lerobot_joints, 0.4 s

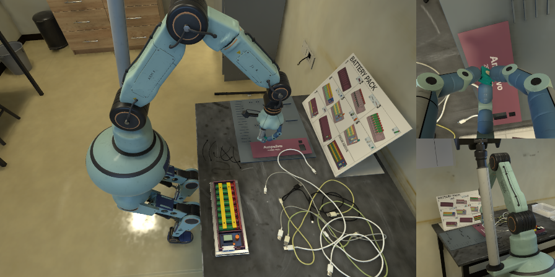R joints 3 21 106 1 44 -50, 443 -28 98, -3 0 -100, 69 72 -2, 12, tips 0 -15 146, 13 7 146, -11 6 146. Torso joints 185. Base. Camera 213 -659 880, 1 64 -77, 100 -6 -5
{"j1.pos": 3.4, "j2.pos": 20.8, "j3.pos": 106.3, "j4.pos": 0.7, "j5.pos": 43.6, "j6.pos": -49.8, "grip.pos": 9, "thumb_x.pos": 0.0, "thumb_y.pos": -15.0, "thumb_z.pos": 145.6, "index_x.pos": 12.9, "index_y.pos": 6.7, "index_z.pos": 146.2, "middle_x.pos": -11.4, "middle_y.pos": 6.2, "middle_z.pos": 145.9, "t1.pos": 185.2, "forward.pos": 0.0, "left.pos": 0.0, "turn_left.pos": 0.0}

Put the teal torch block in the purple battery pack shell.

{"j1.pos": 17.8, "j2.pos": 20.1, "j3.pos": 108.7, "j4.pos": 2.0, "j5.pos": 45.4, "j6.pos": -51.5, "grip.pos": 0, "thumb_x.pos": 0.0, "thumb_y.pos": -11.4, "thumb_z.pos": 144.7, "index_x.pos": 6.6, "index_y.pos": 3.6, "index_z.pos": 143.1, "middle_x.pos": -5.4, "middle_y.pos": 3.3, "middle_z.pos": 142.9, "t1.pos": 185.2, "forward.pos": 0.0, "left.pos": 0.2, "turn_left.pos": 0.0}
